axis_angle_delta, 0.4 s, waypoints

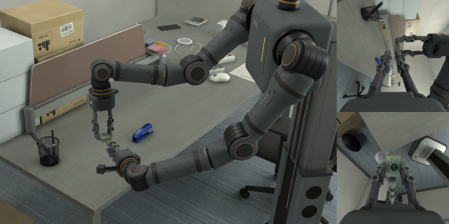R 611 -102 261, -1 14 -99, -95 -32 -3, 34. L 588 -32 243, 33 -93 -13, 1 -13 99, 16. Camera 640 1387 1196, -15 -86 -49, -99 14 4

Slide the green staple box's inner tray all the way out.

right position: 0.0 0.0 0.0; gripper: 3.1
left position: 0.7 -2.0 -0.3; rotation: 0.64 0.10 -0.76 0.7
